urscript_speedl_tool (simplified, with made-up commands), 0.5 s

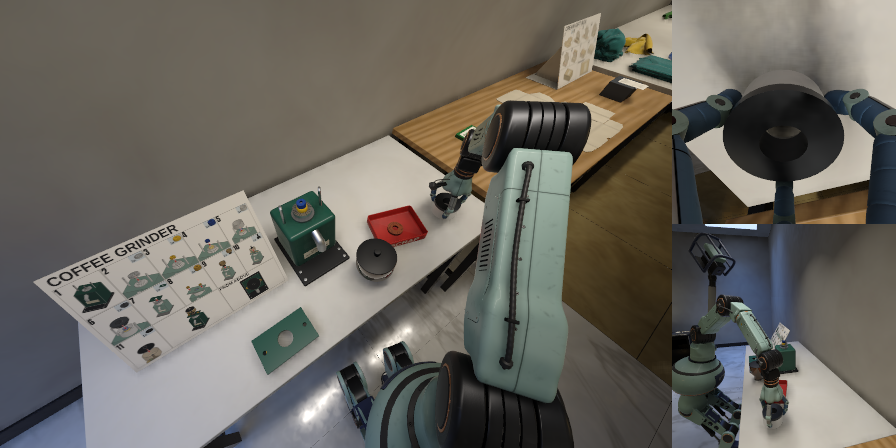R 393 663 576, 0 100 0, 30 0 95, 76, tips 0 -47 146, 39 23 146, -40 24 146. Base. Head -22 53. Camera 1453, 0 80 60, 100 0 0

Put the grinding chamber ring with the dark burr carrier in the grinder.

speedl(in_tool([0.115, -0.077, -0.172, -0.01, 0.00, -0.28]), a=5)
rq_move(144)
set_thumb([0.000, 0.000, 0.000])
set_index([0.000, 0.000, 0.000])
set_middle([0.000, 0.000, 0.000])
set_base([0.000, 0.000, 0.000])
set_head([0.00, 0.00])
